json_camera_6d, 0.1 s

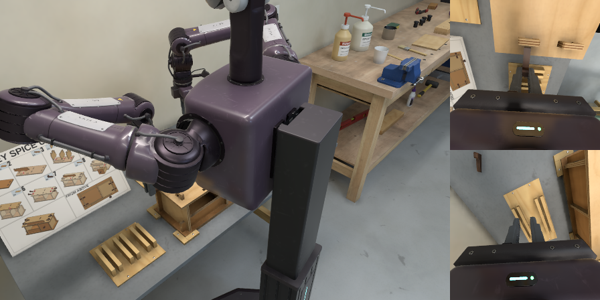R -150 -144 1355, 1 80 59, 43 53 -73, 20. L -229 122 1078, 1 80 59, 70 42 -58, 11. Base. Camera 901, -1 -80 -60
{"right": {"position": [-0.150, -0.144, 1.355], "rotation": [0.902, -0.266, 0.341, 0.432, 0.532, -0.728], "gripper": 0.020}, "left": {"position": [-0.229, 0.122, 1.078], "rotation": [0.714, -0.422, 0.559, 0.700, 0.419, -0.578], "gripper": 0.011}, "base": [0.000, 0.000, 0.000]}

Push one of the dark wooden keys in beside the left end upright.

{"right": {"position": [-0.150, -0.144, 1.355], "rotation": [0.902, -0.267, 0.340, 0.432, 0.532, -0.728], "gripper": 0.020}, "left": {"position": [-0.228, 0.124, 1.082], "rotation": [0.714, -0.422, 0.559, 0.700, 0.419, -0.578], "gripper": 0.000}, "base": [0.000, 0.000, 0.000]}
